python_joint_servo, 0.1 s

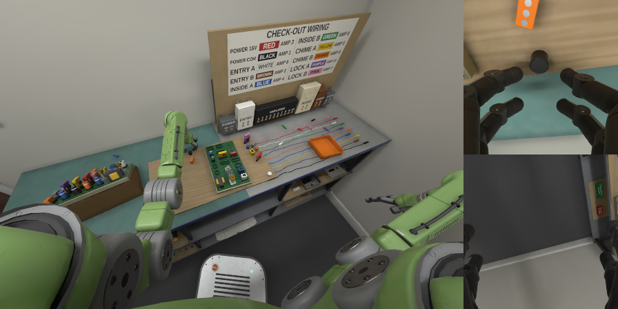R joints 56 -15 88 43 66 -154 -2, 319 -542 127, 0 0 -100, 98 20 0, 126, tips 18 -74 147, 18 74 147, -18 74 147, -18 -74 147. L joints 10 15 49 40 33 -107 -50, 656 301 52, 26 7 -96, -27 96 -1, 36, tips 18 27 147, 18 -26 147, -18 -26 146, -18 26 146. Torso joints 734. Base. Camera 108 7 714, 61 5 -79, 9 -100 0
right.servo_j([0.971, -0.270, 1.536, 0.745, 1.144, -2.690, -0.034])
right.gripper.move(0.126)
right.move_thumb(0.018, -0.074, 0.147)
right.move_index(0.018, 0.074, 0.147)
right.move_middle(-0.018, 0.074, 0.147)
right.move_ring(-0.018, -0.074, 0.147)
left.servo_j([0.168, 0.265, 0.855, 0.696, 0.575, -1.872, -0.872])
left.gripper.move(0.036)
left.move_thumb(0.018, 0.027, 0.147)
left.move_index(0.018, -0.026, 0.147)
left.move_middle(-0.018, -0.026, 0.146)
left.move_ring(-0.018, 0.026, 0.146)
torso.move(0.734)
base.move(0.000, 0.000, 0.000)

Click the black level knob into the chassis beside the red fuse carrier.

right.servo_j([0.971, -0.271, 1.536, 0.746, 1.144, -2.690, -0.035])
left.servo_j([0.166, 0.261, 0.850, 0.701, 0.563, -1.859, -0.876])
left.gripper.move(0.037)
left.move_thumb(0.018, 0.027, 0.146)
